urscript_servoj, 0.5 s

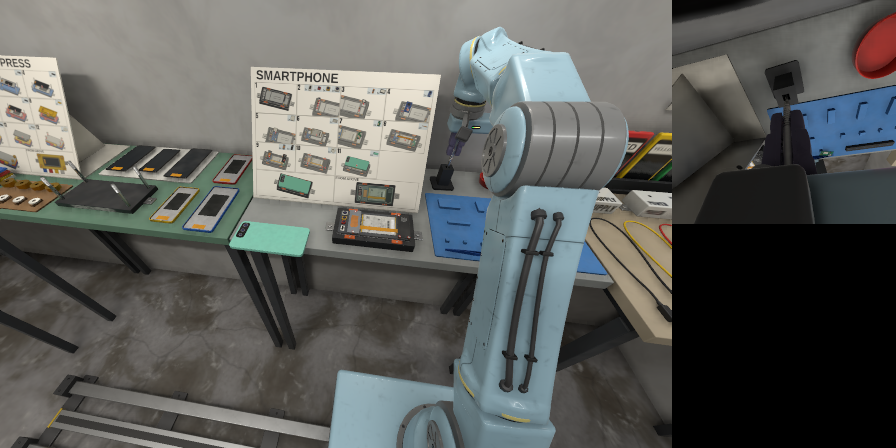R joints -4 29 -8 65 -29 102 -35, 621 -12 107, 2 -2 -100, 0 -100 2, 7. Torso joints 258. Base. Head 8 46. Camera 20 196 427, 69 10 -72, 14 -99 0
servoj([-0.0617, 0.5118, -0.1367, 1.1380, -0.5001, 1.7783, -0.6157])
rq_move(230)
set_torso([0.258])
set_base([0.000, 0.000, 0.0000])
set_head([0.1406, 0.8022])

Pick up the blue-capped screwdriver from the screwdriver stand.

servoj([-0.0938, 0.2819, -0.1381, 1.3548, -0.5361, 1.8077, -0.6078])
rq_move(255)
set_base([0.000, 0.000, 0.0001])
